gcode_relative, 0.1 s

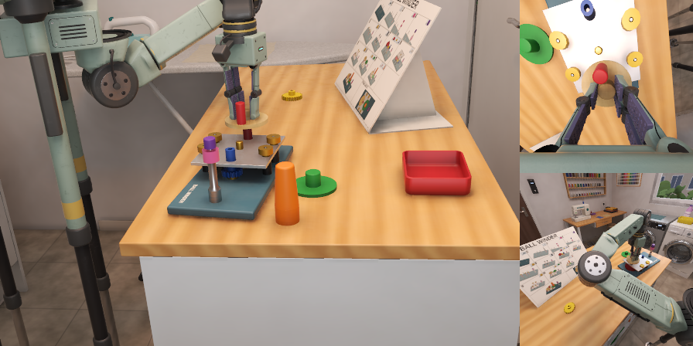R 481 -304 116, 0 0 -100, -73 68 0, 26. Base. Camera 253 -1434 473, 20 90 -40, 97 -24 -6

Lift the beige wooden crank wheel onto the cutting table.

G91 G1 X8.2 Y5.1 Z6.3 A0.1 B-0.2 C0.0 S18.4
